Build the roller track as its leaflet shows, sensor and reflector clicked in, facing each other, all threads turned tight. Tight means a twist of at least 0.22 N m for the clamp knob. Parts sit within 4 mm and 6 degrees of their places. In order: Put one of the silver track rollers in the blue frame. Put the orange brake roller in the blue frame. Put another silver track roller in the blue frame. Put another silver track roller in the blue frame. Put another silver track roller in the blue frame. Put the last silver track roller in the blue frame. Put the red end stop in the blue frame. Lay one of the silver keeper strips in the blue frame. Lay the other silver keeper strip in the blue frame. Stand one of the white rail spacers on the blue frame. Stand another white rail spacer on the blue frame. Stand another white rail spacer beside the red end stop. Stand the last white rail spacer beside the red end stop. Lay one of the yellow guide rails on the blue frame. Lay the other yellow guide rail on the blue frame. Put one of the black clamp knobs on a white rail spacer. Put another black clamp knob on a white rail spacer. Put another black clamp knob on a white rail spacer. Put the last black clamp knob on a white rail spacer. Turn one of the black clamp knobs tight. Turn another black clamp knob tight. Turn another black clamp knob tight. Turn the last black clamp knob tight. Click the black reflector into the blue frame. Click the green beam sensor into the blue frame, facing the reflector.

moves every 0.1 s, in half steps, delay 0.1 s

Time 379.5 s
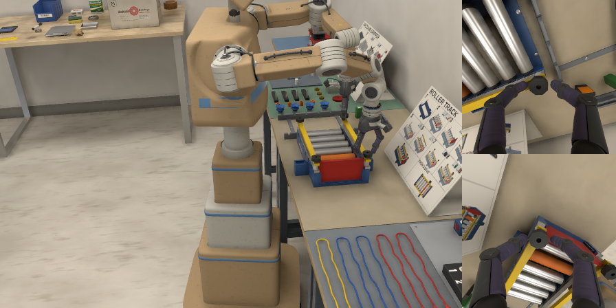C530 R608713619499600500418499442038t500473646i500527646e565616594 L604713696500600500519500598038t500528646i500473647e581620739

R494498499500392500500e501508502 L496498501500388500500
R496496498500392500500e501504507 L497496500500388500500e500500497
R497498500500392500500t500504500i500496500e501506504 L496498501500388500500t500494500i500505500e502500493
R497498500499392498500 L497496500500390500500
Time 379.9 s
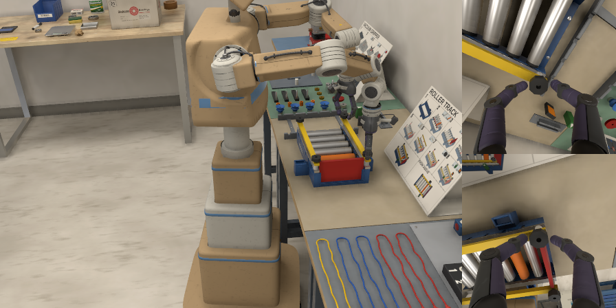C530 R608712619500600500489500401038t500473646i500527646e565617594 L604712696500600500437500578038t500528646i500473647e581620739

R497496500500398500500t500504500i500496500 L497498500500396500500t500494500i500505500
R496496501500438500500t500499500i500496500 L497498500500436500500t500495500i500505500
Rt500504499i500493498 Lt500495498i500507498
R496498498500498500500t500513496i500480493 Lt500486495i500520493
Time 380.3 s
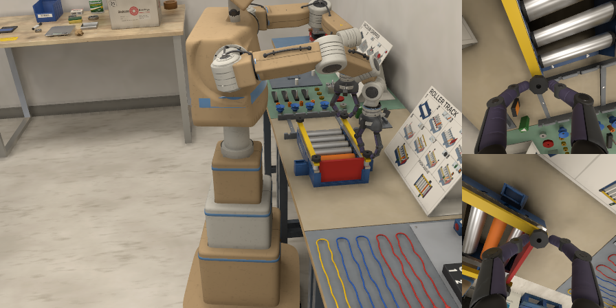C530 R608712620500600500554500416031t500476646i500524647e565614595 L604712696500600500402500519029t500522647i500477647e581623740

Rt500521492i500469486 L497498500499500498500t500478490i500531485
Rt500522491i500468485 Lt500476489i500534483
Rt500523491i500467485 Lt500476489
Rt500522491i500467484 Li500534484
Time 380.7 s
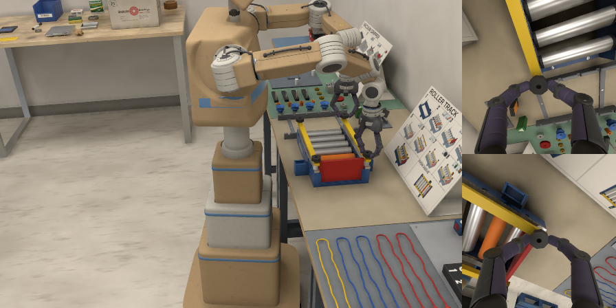C530 R608713619500600500555500417026t500479645i500521646e565614595 L604713696500600499402500518025t500520646i500479646e581623740

hold
L497494500
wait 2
R496496498502546499500 L497494500502546499500e501482489
R496496498502594499500 L497494500502594499500
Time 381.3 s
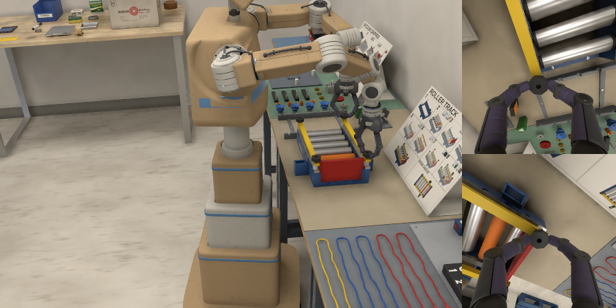C530 R608713620500600500551500414026t500479645i500521646e565614595 L604713696500600500403500523025t500520646i500479646e581623740

R496496498500608500500 L497494500500612500500
R496496498500610500500 L497494500500612500500
R496496498500612500500 L497494500500614500500
R496496498500612500500 L496494498500614500500e497476484
